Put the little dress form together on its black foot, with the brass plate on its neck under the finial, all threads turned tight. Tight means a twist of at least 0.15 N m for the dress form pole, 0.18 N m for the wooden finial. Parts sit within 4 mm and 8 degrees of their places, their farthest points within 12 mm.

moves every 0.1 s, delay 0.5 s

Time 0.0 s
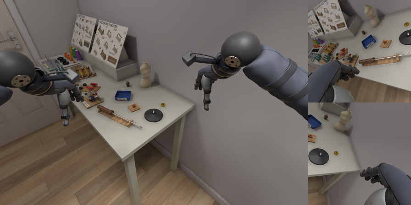C538 R540577357500600500499500600096t515488623i521606624m504606625r487607622l472604602e606563299 L433583345500600500501500400096t515512623i521394624m504394625r488393622l472396602e375572279 E499538

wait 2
Li501500500r500511501l500502501
Li502500500m501500500r500542494l502524507
Li502500500m502500500r502564467l506554496
Lr503552448l507561468
Lr502524456l504538454
Ll502512463
Lr500500495l500500483
Lr500499495l501500494
Lr500499496
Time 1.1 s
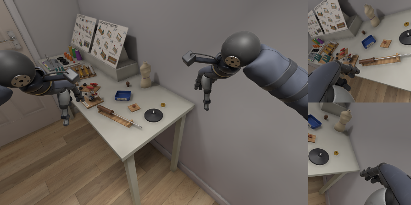C538 R540577357500600500499500600096t515488623i521606624m504606625r487607622l472604602e606563299 L433583345500600500501500400096t515512623i523395624m505394625r488449603l476437606e375572279 E499538

Ri501500500r500489501l500498501
Ri502500500m501500500r500458494l502476507
Rm502500500r502437467l506446496
Rm502500500r503449447l507439468
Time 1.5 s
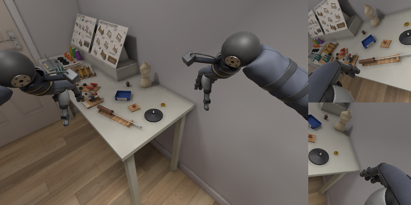C538 R540577357500600500499500600096t515488623i521606624m504606625r487607622l472604602e606563299 L433583345500600500501500400096t515512623i523394624m506394625r490461570l478461561e375572279 E499538

Ri501500500r502476456l504462454
Rr501496479l502488463
Rl500500483
Rr500501495l501500494
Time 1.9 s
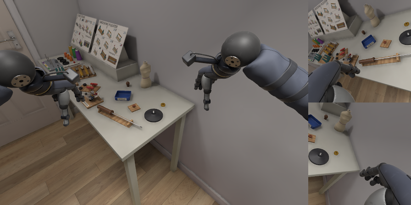C538 R540577357500600500499500600096t515488623i522605624m504606625r487578620l473590608e606563299 L433583345500600500501500400096t515512623i523394624m506394625r490460567l479461559e375572279 E499538

R500497500 L500497500
R500490500e500491500 L500490500e500491500
R500482500r500500499e500482500 L500482500e500482500
R500479499e500478500 L500479499e500478500
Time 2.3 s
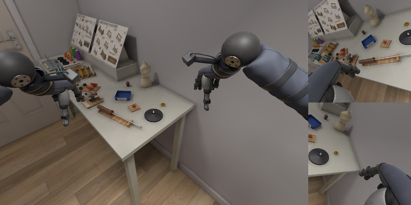C538 R540577357500600500499500600096t515488623i524605624m506606625r490539571l478539563e606563299 L433583345500600500501500400096t515512623i523394624m506394625r490460567l479461559e375572279 E499538

R500482499e500481500 L500482499e500481500
R500488500e500487499 L500488500e500486499
hold
R500500500
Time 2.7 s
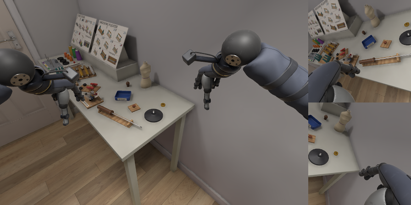C538 R540576357500600500499500600096t515488623i524605624m506606625r490540566l479539559e606562299 L433582345500600500501500400096t515512623i523394624m506394625r490460567l479461559e375571279 E499538

L500500500
hold
hold
B501500502
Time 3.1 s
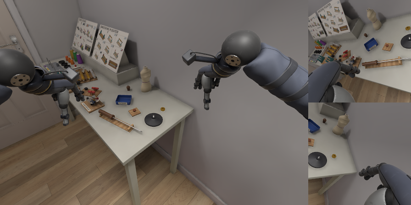C538 R540577357500600500499500600096t515488623i524605624m506606625r490540566l479539559e606564299 L433583346500600500501500400096t515512623i523394624m506394625r490460567l479461559e375573279 E499538

B504500508
B509500518
B515500529
R498501502 L498501501 B520501539
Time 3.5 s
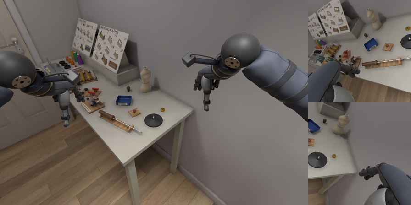C538 R540578357500600500499500600096t515488623i524605624m506606625r490540566l479539559e606564299 L433583345500600500501500400096t515512623i523394624m506394625r490460567l479461559e375573278 E499538

B525501548
R498500501 B529501555
L499500500 B533502562
R499500501 L499500500 B535502569
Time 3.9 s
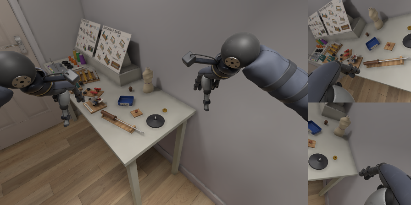C538 R540577357500600500499500600096t515488623i524605624m506606625r490540566l479539559e604564302 L433583346500600500501500400096t515512623i523394624m506394625r490460567l479461559e374573279 E499538

B538503573
B540503576
L498500500 B541503579
B542503579
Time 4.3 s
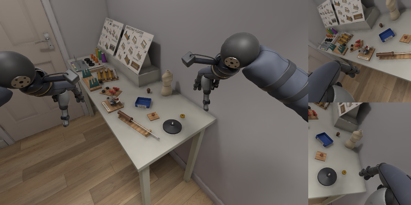C538 R540577357500600500499500600096t515488623i524605624m506606625r490540566l479539559e603564304 L432583345500600500501500400096t515512623i523394624m506394625r490460567l479461559e373573277 E499538

R499499499 B542503579
B541503578
B539503575
B536503570
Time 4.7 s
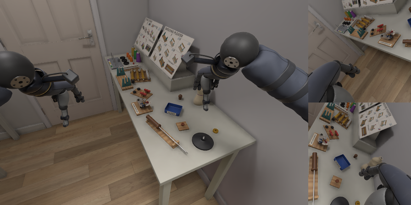C538 R540578357500600500499500600096t515488623i524605624m506606625r490540566l479539559e603564305 L432583345500600500501500400096t515512623i523394624m506394625r490460567l479461559e373573276 E499538

B534503564
R501499498 B531502557
L501499499 B527502549
B522502541
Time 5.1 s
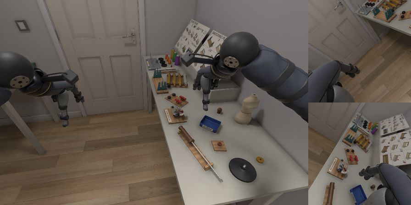C538 R539578357500600500499500600096t515488623i524605624m506606625r490540566l479539559e603564304 L432583345500600500501500400096t515512623i523394624m506394625r490460567l479461559e373573276 E499538

L501499499 B517501533
R501499498 B512501522
L502499498 B507501514
R503499498 L503499499 B502501505
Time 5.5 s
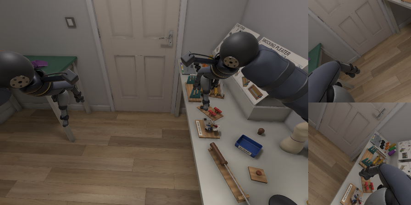C538 R540577357500600500499500600096t515488623i524605624m506606625r490540566l479539559e604564302 L432583345500600500501500400096t515512623i523394624m506394625r490460567l479461559e374573277 E499538

B499501497
B499501490
R500500499 B500501484
B500501477
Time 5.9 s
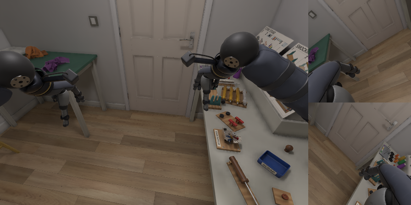C538 R540577357500600500499500600096t515488623i524605624m506606625r490540566l479539559e606564299 L432583345500600500501500400096t515512623i523394624m506394625r490460567l479461559e375573278 E499538

B500501470
B500501464
R502500499 B500501458
L501499500 B500501453
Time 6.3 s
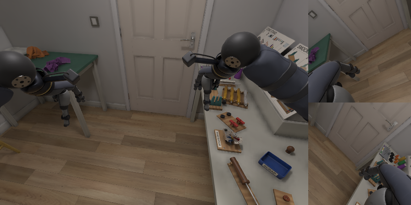C538 R540577357500600500499500600096t515488623i524605624m506606625r490540566l479539559e606564299 L433583345500600500501500400096t515512623i523394624m506394625r490460567l479461559e375573279 E499538

B500501448
L501500500 B500501443
L501500500 B500501438
R501499499 B500501434
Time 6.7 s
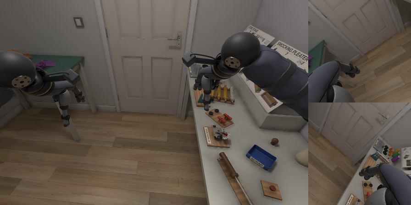C538 R540577357500600500499500600096t515488623i524605624m506606625r490540566l479539559e608564297 L433583345500600500501500400096t515512623i523394624m506394625r490460567l479461559e376573281 E499538

B500501430
B500501426
L501500500 B500501423
R501500500 B500501421
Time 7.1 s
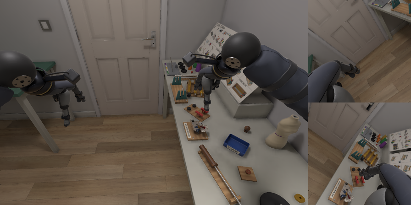C538 R540578357500600500499500600096t515488623i524605624m506606625r490540566l479539559e606564299 L433583346500600500501500400096t515512623i523394624m506394625r490460567l479461559e376573279 E499538

B500501420
B500501418
B500501416
B500501415
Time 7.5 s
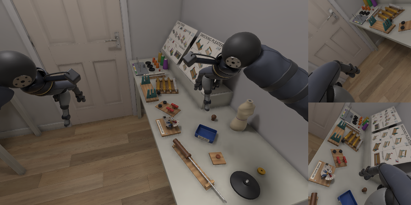C538 R540577357500600500499500600096t515488623i524605624m506606625r490540566l479539559e609564295 L433583346500600500501500400096t515512623i523394624m506394625r490460567l479461559e378573283 E499538

B501501415
B501501416
B501501416
B500502417
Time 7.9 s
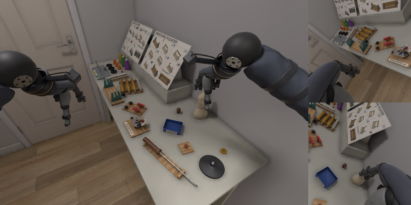C538 R541577357500600500499500600096t515488623i524605624m506606625r490540566l479539559e609564295 L433583346500600500501500400096t515512623i523394624m506394625r490460567l479461559e378573283 E499538

B500502419
B501502422
B501502425
B501502427
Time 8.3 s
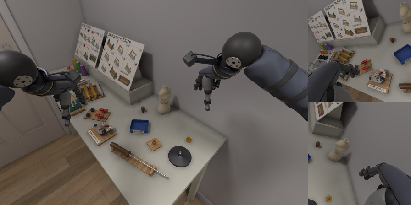C538 R541577357500600500499500600096t515488623i524605624m506606625r490540566l479539559e609564295 L433583346500600500501500400096t515512623i523394624m506394625r490460567l479461559e378573283 E499538

B501502431
B501502435
B501502439
R499500499 L499500499 B501502444
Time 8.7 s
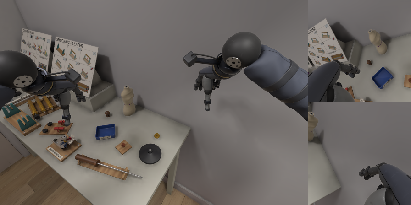C538 R541577357500600500499500600096t515488623i524605624m506606625r490540566l479539559e608564296 L433583346500600500501500400096t515512623i523394624m506394625r490460567l479461559e377573283 E499538

B501502449
B502502454
B502502460
B501502465
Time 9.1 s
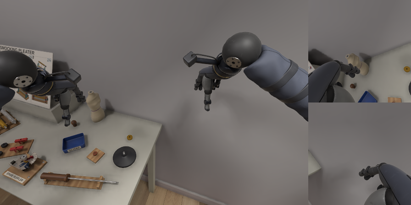C538 R541577357500600500499500600096t515488623i524605624m506606625r490540566l479539559e608564296 L433583346500600500501500400096t515512623i523394624m506394625r490460567l479461559e377573282 E499538

R499499500 B501502470
L499499499 B501502478
B501502484
R498500501 L498500499 B501502490
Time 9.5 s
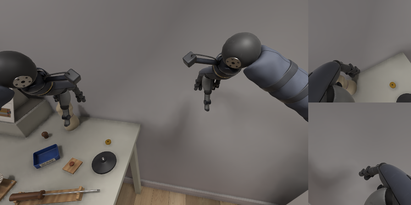C538 R540578357500600500499500600096t515488623i524605624m506606625r490540566l479539559e607564297 L433583346500600500501500400096t515512623i523394624m506394625r490460567l479461559e376573281 E499538

hold
hold
hold
B500500500
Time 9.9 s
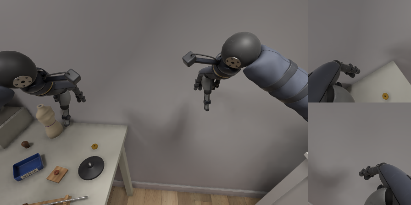C538 R540577357500600500499500600096t515488623i524605624m506606625r490540566l479539559e606564298 L433583346500600500501500400096t515512623i523394624m506394625r490460567l479461559e375573279 E499538

E510500
E534499
E568498
E599498
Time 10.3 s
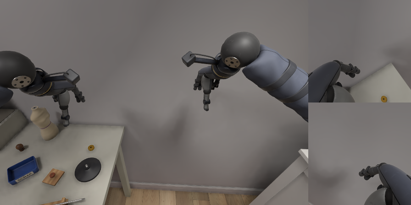C538 R540577357500600500499500600096t515488623i524605624m506606625r490540566l479539559e606564299 L433583345500600500501500400096t515512623i523394624m506394625r490460567l479461559e375573278 E499538

E620497
E624497
E611497
E583498
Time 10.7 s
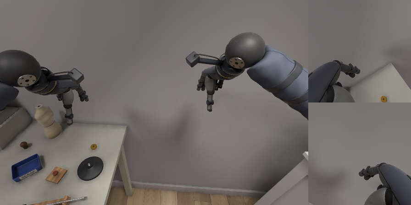C538 R550577353500600500507500600096t515488623i524605624m506606625r490540566l479539559e611564291 L442583350500600500493500400096t515512623i523394624m506394625r490460567l479461559e379573288 E504538

hold
hold
hold
hold
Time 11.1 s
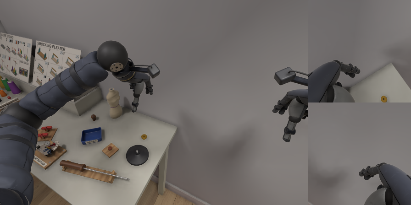C537 R603578314500600500553500585096t515488623i524605624m506606625r490540566l479539559e627564230 L506583363500600500447500415096t515512623i523394624m506394625r490460567l479461559e422573337 E532537

hold
hold
hold
L495500503501500501500t500494501i501510501m500507500
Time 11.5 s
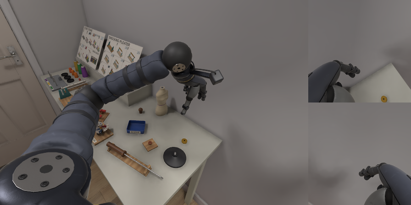C537 R619578289500600500570500571096t515488623i524605624m506606625r490540566l479539559e624564202 L535583358500600500429500429096t515512623i523394624m506394625r490460567l479461559e447573351 E545537

L489500508502499502500t500488501i501515501m500512500
L480500515503499503500t500488501i500514500m500512500
L471500521504499505500t500487500i500511500m500512500
L464500527505498506500t500488500i500512500m500512500
L460500530506497507500t500487500i500513500m500512500
L458500531506497508500t500487500i500506500m500512500
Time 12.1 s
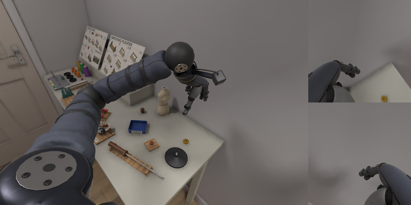C537 R619578289500600500571500571096t515488623i524605624m506606625r490540566l479539559e624564201 L534584358499600501429500429095t515509624i524401625m506398625r490460567l479461559e446573351 E545537

L458500530506498508500t500496500i500505500m500505500
L460504525506498507500t500497500m500505500
L462509519506498507500t500497500m500503500
L464519508506498508500r500500499
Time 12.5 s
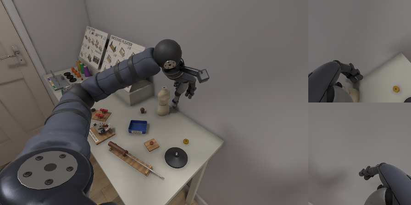C537 R619578289500600500571500571096t515488623i524605624m506606625r490540566l479539559e624564201 L521584369492599507431499427062t515493624i524417625m506414625r490460567l479461559e434569348 E545537

L467527496507497508500t500498500
L469534486507497507500t500497500i500502500m500502500
L471539481506498507500t500499500i500501500m501500500
L472541479506498508500i500499500
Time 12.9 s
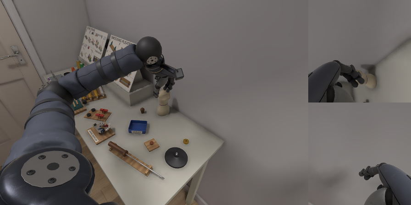C537 R619578289500600500571500571096t515488623i524605624m506606625r490540566l479539559e624564201 L505584380481597515434499425047t515485624i524424625m506422625r490460567l479461559e423566344 E545537

L472541479506497508500t500501500i500499500
L471541479506497507500
L471541479506498507500
L471541479506498508500
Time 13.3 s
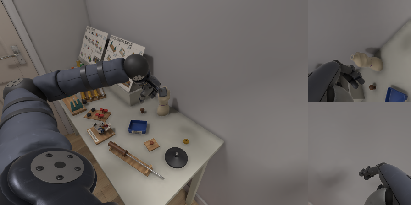C537 R619578289500600500571500571096t515488623i524605624m506606625r490540566l479539559e624564201 L488597379469592524437499422041t515481624i524425625m506425625r490460566l479461559e407556333 E545537

L472540479506498508500
L475536481505498507500
L479531485504498506500
L485523489503498504500
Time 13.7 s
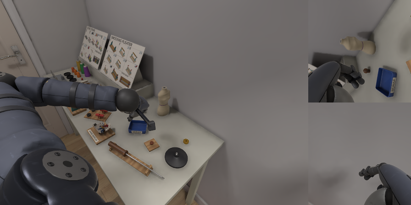C537 R619578289500600500571500571096t515488623i524605624m506606625r490540566l479539559e624564201 L477613371459586530440499420042t515481624i524425625m507424625r490460566l479461559e403551329 E545537

L490514493502499503500
L495506497
hold
L500500500
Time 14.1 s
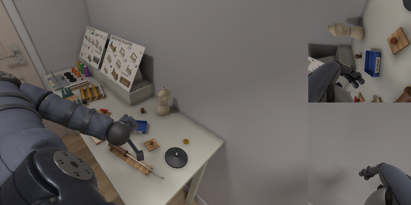C537 R619578289500600500571500571096t515488623i524605624m506606625r490540566l479539559e624564201 L463631362448577536442500418042t515482624i524425625m507424625r490460566l479461559e404553330 E545537

hold
hold
L500504500
L500509500
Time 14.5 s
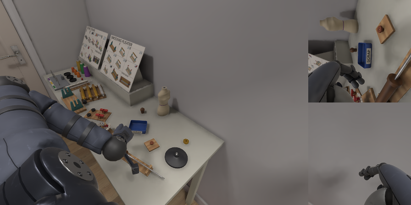C537 R619578289500600500571500571096t515488623i524605624m506606625r490540566l479539559e624564201 L459637359445574538443500418042t515482624i524425625m507424625r490460566l479461559e405555331 E545537

L500516500
L500522501
L500523501
L500521500
L500518499
L500515500
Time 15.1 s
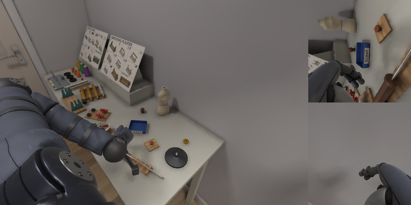C537 R619578289500600500571500571096t515488623i524605624m506606625r490540566l479539559e624564201 L459640359445574538444500417042t515482624i524425625m507424625r490460566l479461559e406558332 E545537

L500511500501500500500
L500507500
L500503500
hold
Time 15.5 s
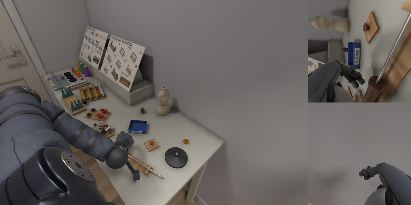C537 R619578289500600500571500571096t515488623i524605624m506606625r490540566l479539559e624564201 L459650359445574537444499417042t515482624i524425625m507424625r490460566l479461559e408565333 E545537

hold
Lt500496500i500504500m500504500
Lt500495500i500505500m500505500
Lt500495500i500505500m500505500
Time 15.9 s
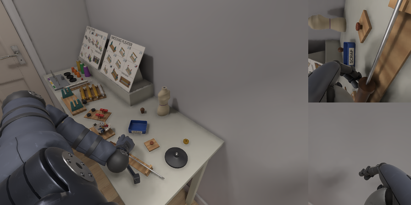C537 R619578289500600500571500571096t515488623i524605624m506606625r490540566l479539559e624564201 L459653360445574538444500417042t515482624i524425625m507424625r490460566l479461559e408568334 E545537

Lt500496500i500505500m500505500
Lt500496500i500505500m500505500
Lt500496500i500505500m500505500
Lt500496500i500505500m500505500
Lt500495500i500505500m500505500
